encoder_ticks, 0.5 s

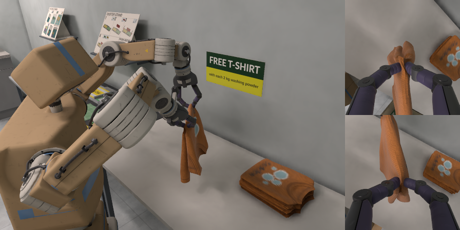R joints 138 22 -103 112 -49 6 -135, 438 -24 1132, 49 49 -73, 80 -59 14, 2, tips 0 -10 144, 0 8 144. L joints 141 -15 -145 50 -70 66 -55, 498 133 1134, 19 9 -98, 92 -36 15, 1, tips 0 10 144, 0 -7 144. Torso joints 452. Base. Camera 230 -825 1579, 18 88 -44, 97 -22 -5
3616,2300,877,3321,1491,2121,511,2,0,-10,144,0,8,144,3656,1875,394,2622,1256,2798,1425,1,0,10,144,0,-7,144,452,0,0,2048

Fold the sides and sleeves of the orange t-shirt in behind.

3618,2300,878,3323,1490,2122,512,0,0,14,130,0,-24,123,3658,1877,396,2624,1255,2797,1425,0,0,-14,131,0,26,122,452,24,-20,2191
